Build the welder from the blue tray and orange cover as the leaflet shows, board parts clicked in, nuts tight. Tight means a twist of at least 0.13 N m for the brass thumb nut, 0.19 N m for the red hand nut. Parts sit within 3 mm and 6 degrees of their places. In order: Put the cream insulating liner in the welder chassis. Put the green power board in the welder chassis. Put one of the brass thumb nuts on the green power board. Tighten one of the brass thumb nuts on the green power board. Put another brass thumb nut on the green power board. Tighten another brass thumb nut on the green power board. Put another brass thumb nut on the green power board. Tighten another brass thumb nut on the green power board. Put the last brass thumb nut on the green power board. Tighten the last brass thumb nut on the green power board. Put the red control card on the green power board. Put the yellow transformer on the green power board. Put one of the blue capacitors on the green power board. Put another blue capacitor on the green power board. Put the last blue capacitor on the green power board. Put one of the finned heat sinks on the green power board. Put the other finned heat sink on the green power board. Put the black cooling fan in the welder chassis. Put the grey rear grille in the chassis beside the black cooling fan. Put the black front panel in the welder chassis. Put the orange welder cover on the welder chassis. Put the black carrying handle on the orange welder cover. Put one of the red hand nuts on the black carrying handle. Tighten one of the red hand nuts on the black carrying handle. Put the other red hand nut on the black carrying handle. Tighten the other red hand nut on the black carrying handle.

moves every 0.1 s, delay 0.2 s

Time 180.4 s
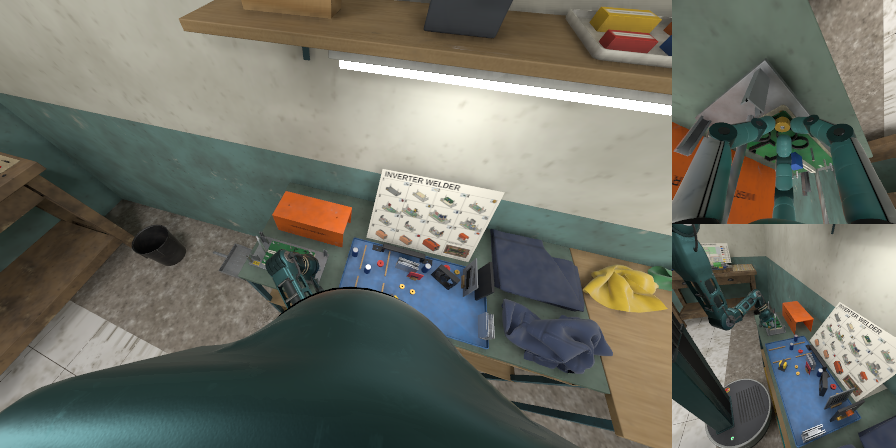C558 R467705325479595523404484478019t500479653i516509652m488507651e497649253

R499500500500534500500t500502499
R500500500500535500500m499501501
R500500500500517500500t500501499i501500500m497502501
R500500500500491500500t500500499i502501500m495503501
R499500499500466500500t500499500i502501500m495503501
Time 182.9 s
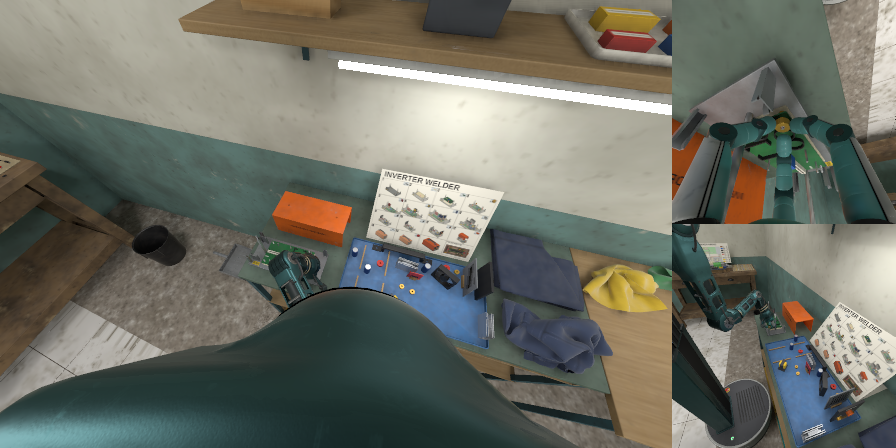C558 R467705325477595522406484471015t500481652i514508651m490506650e497649252

R500500501500535500500t500508496i490494494m506497496
R501501500500517499500t500499500i501500500m496502502
R501501500t500499500i502501500m495503502
Rt500499500
hold
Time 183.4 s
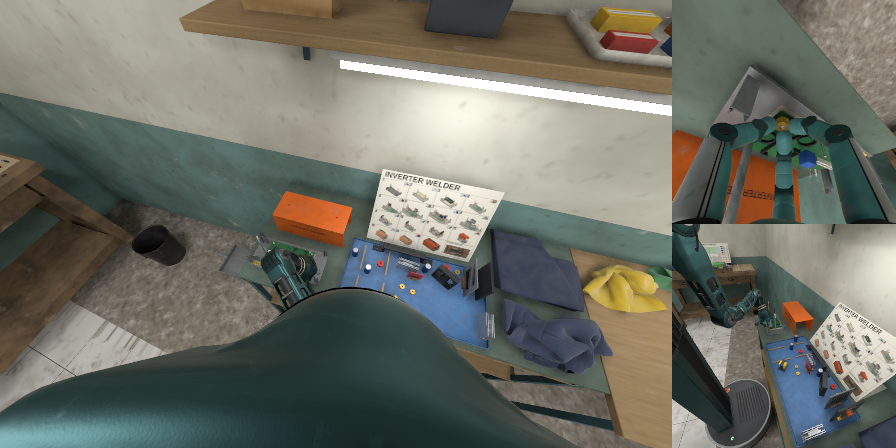C558 R468705325488595529402485508010t500480652i514508651m496503647e495648255

Rm498501501
hold
R500500500500488500500
R500500501500467500500
R500499501500465500500t500505498i495497498m501499500
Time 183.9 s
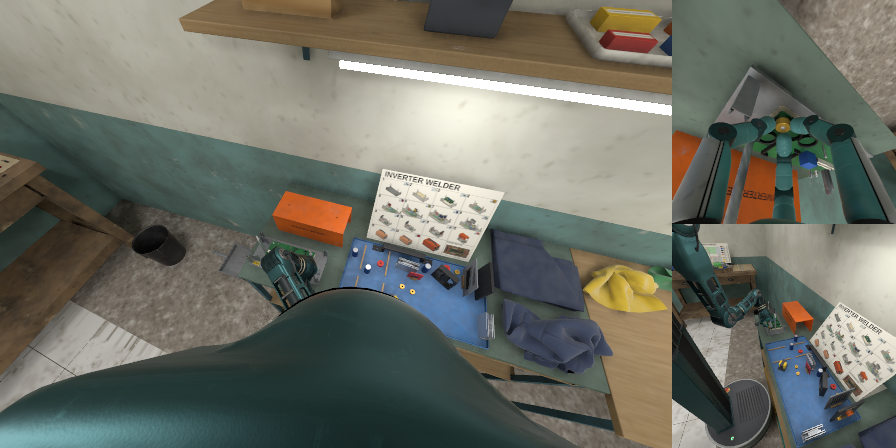C558 R468705326487595528401485506015t500479652i515509651m491505649e495648256

R501499501500482500500t500516493i482490490m514492491
R501500501500508500500t500525486i471483478m525485480
R500500501501534500500t500522488m522488483
R501500501500537500500t500511495i485491491m509495494
Rt500499500i501500501m497502502
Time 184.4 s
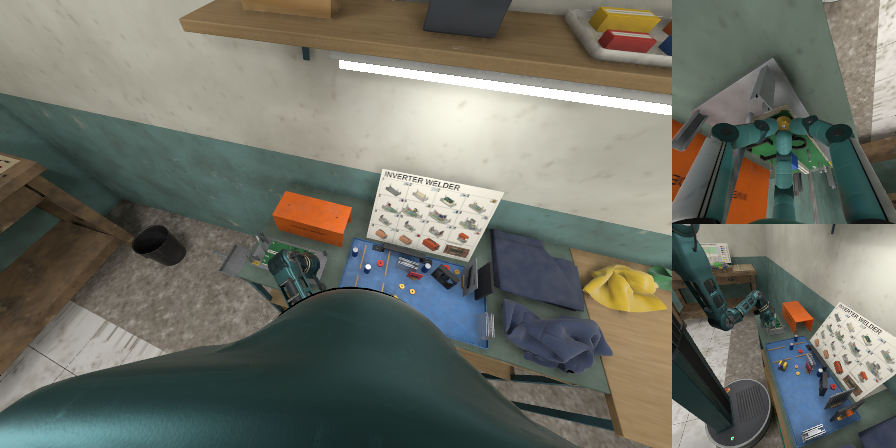C558 R467705326480595524403484483007t500484651i514508651m498501646e497649253

R501500499500491500500t500498500i501501501m496503502
R500500499500466500500
R500500499500465500500t500503499i495497498m497502503
R500500500500483500500t500511496i486492493m507496497
R500500501500508500500t500519491i476486484m518490488
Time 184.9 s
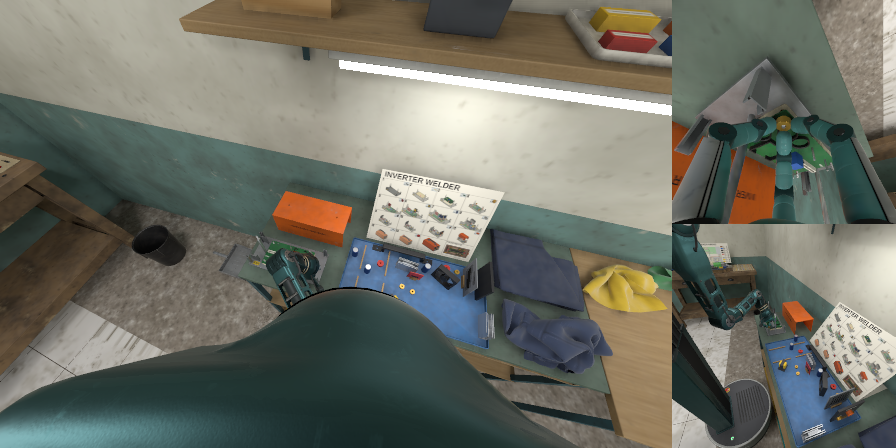C558 R467705326481595525402484485012t500481651i516509652m495503647e497649253

R500500501500533500500t500521489i473485481m520488484
R501501501500536499500t500510495i486492492m509495494
R501501500500518499500t500498500i501500500m497502501
R500501499500491500500t500497500m496502501
R500501499499466500500i501500500
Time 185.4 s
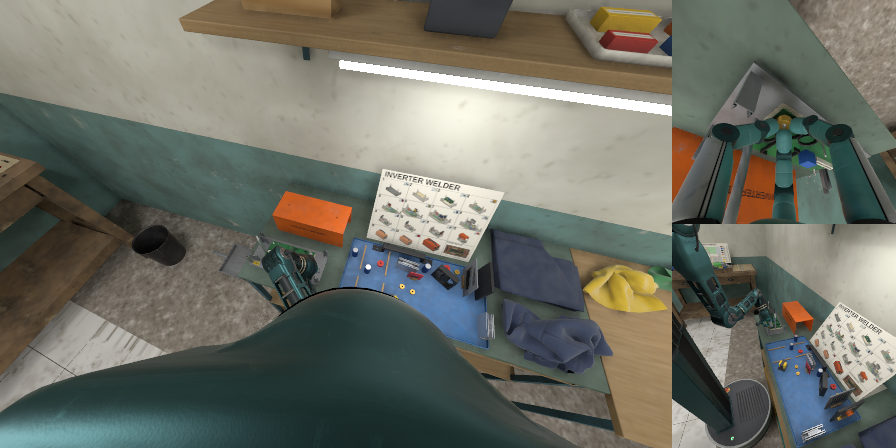C558 R468705326488595529401485508007t500484651i515508651m498501647e495648256

R500500499500464500500t500503500i495497498m498501503
R500500500500482500500t500505499i492496497m501500502
R500500500500508500500t500504499i493496497
R500501501500533500500t500504499i493496497m503498499
R500501501500535500500t500502499i497498498m501499499
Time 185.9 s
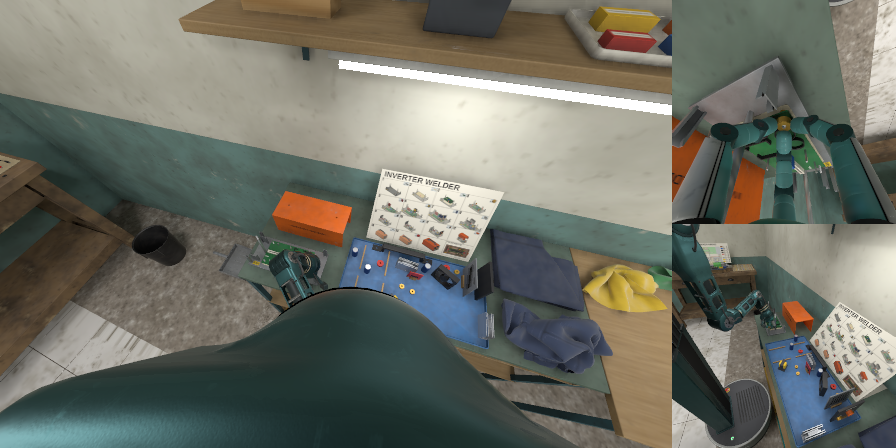C558 R467705326478595522405484473010t500482651i515509652m496503649e497649252

R500501501500517500500t500500499i501500500m499500500
R500501501500492500500t500499500
R500501500500467500500t500499500i502501500m498501500
R500500499500464500500t500503499i495497498m499501501
Rt500509497i487493494m506496497
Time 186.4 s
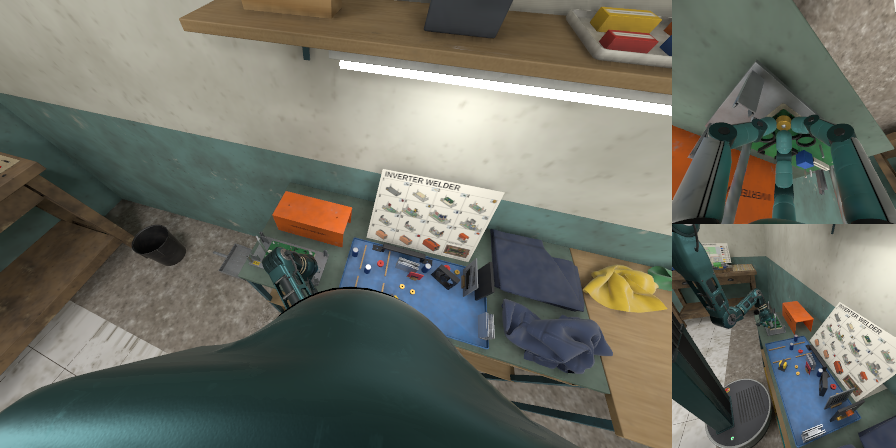C558 R468705326483595527401484494012t500481651i516509652m496502649e495648255

R500500500500509500500t500516493i479488488m516491490
R500500501500533500500t500517492i478487486m518490487
R501501501500535500500t500508496i489494494m508496495
Rt500499500i502501501m496502502
R501501499499492500500t500499500i503502501m495503502
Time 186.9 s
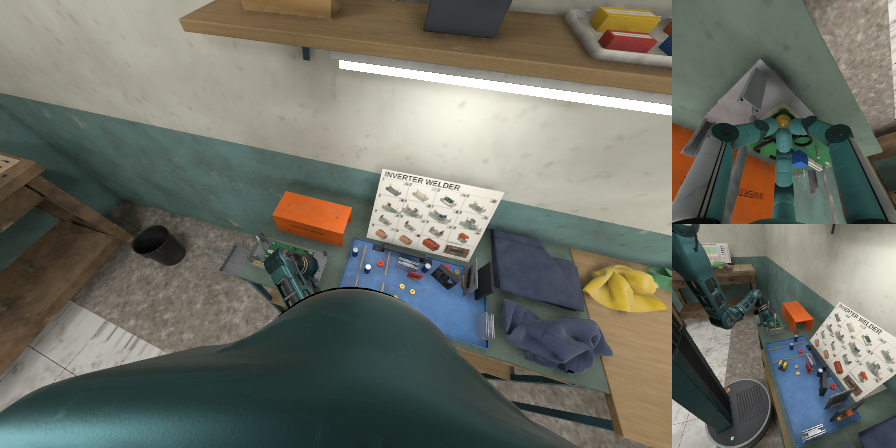C558 R467705326483595527402484493006t500483651i513508651m499501647e496649254

R501501499499467500500t500499500m495503502
R500501499500464500500i500500501m493504504
R500501500501481499500t500504498i494496497m500500501
R500501501500507500500t500504499i493496497
R500501501500533500500t500505499i493496497m505497498
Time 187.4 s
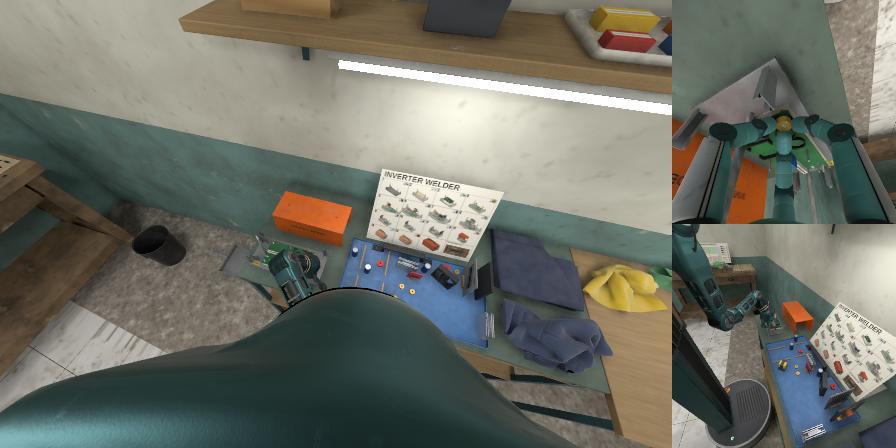C558 R467705326478595522405484472014t500481652i516509652m494504650e497649252

R500500501500536500500t500503499m503498499
Rt500501500i497498499m497502501
R500500500500491500500t500499500i501501500m490506502
R500500500500466500500t500498501i502501501m488507503
R500500500500465500500t500502501i499500501m493504502
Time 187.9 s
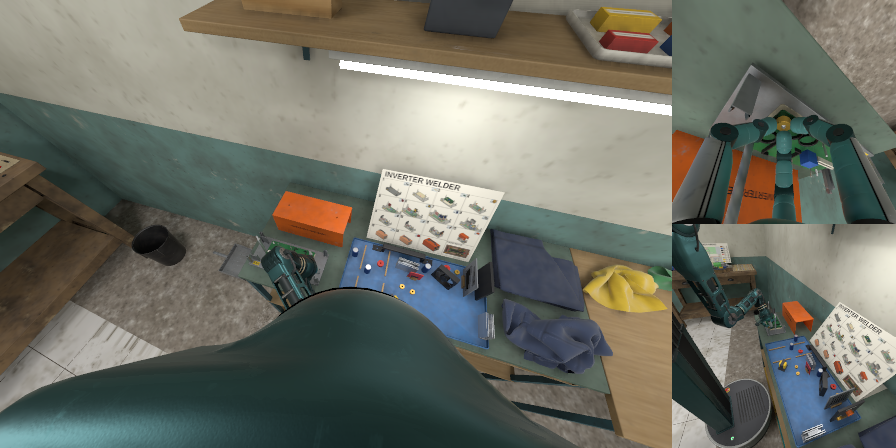C558 R468705326487595529402484508011t500482652i515509652m495503650e495648256

R500500499500483500500t500505499i494497498m507496498
R500500500500508500500t500513494i483490491m519489490
R500501501500533500500t500516491i480488487m523487486
R500500502500536500500t500507497i490494495m506497497
Rt500498501i501501501m489506505
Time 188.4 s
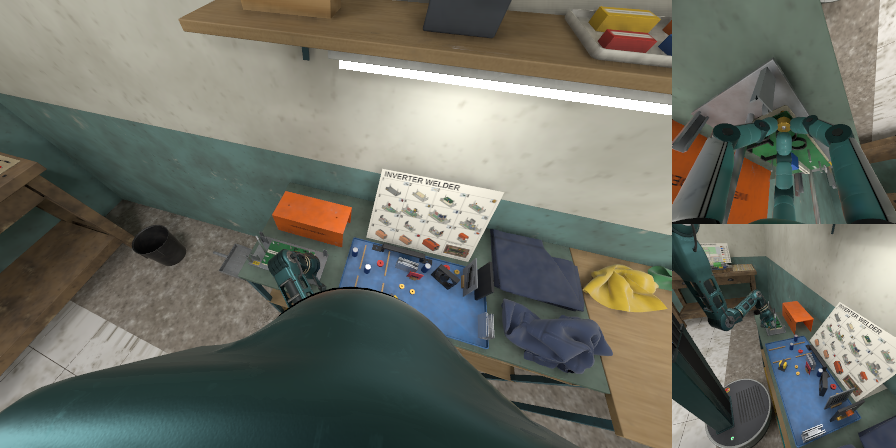C558 R467705326480595524403484484009t500483652i515508652m495503648e497649252

R500500499500491500500t500498501i503501501m488507505
R500500499500466500500t500497500i503502500m487507505
R500500499500464500500t500501500i500500501m496502502
R500500500i498499500m498501502
R500500501500509500500t500508497i491495496m507496497
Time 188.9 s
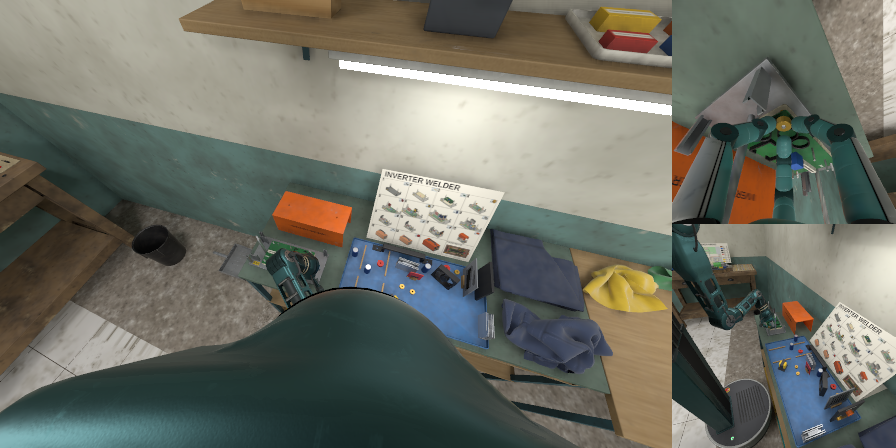C558 R467705326479595523404484478020t500480653i517510652m487508651e496649253

R500501501500534500500t500514493i482490489m516491490
R500500501500536500500t500512494i485491491m513492492
Rt500505498i492495496m501499499
Rt500499500i500500499m490506505
R500500501500500500500t500497501i503501501m486508506
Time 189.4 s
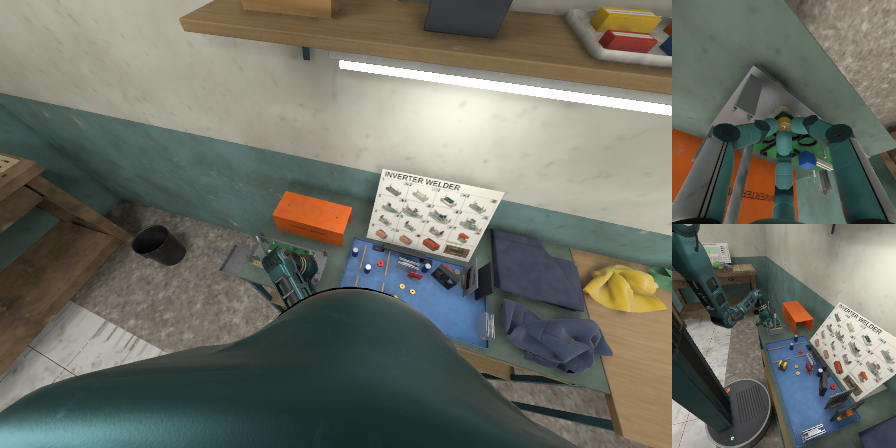C558 R468705326487595528402484508009t500483652i515508652m496502646e495648255

Rt500497501m486508506
Ri502501501m493504503
Rt500499500m498501501
R499500500500488500500
R498500500500467500500
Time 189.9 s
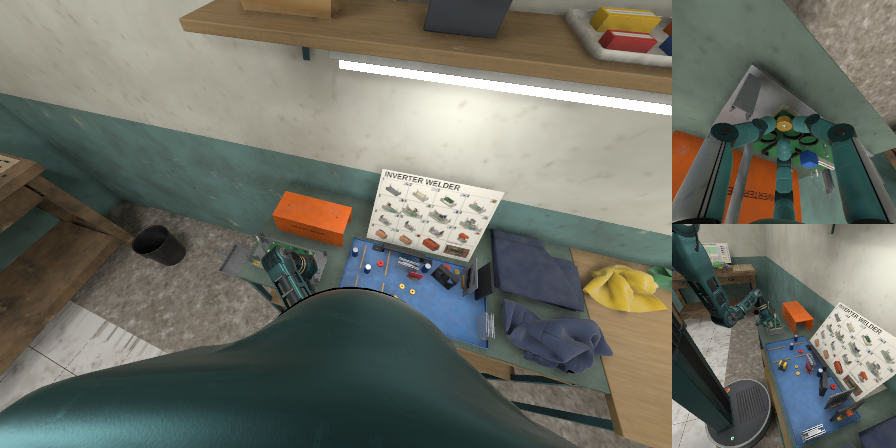C558 R468705326487595528402484508024t500480653i517510653m482510653e494648256

R498500500500465500500t500503499i497498499m504498499
R499500501501482500500t500513495i485491492m515491492
R499501501501508500500t500523488i473484482m527484482
R499501501500534500500t500523487i471483479m527485480
R500500501500536500500t500511494i485491491m506497496
